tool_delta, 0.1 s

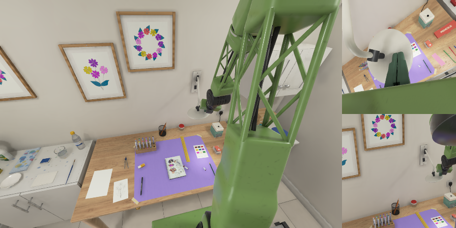R 229 504 687, 1 80 61, 99 9 -13, 0. Camera 1790, 0 61 79, 100 0 0

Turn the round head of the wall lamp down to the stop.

R496500506501500499500
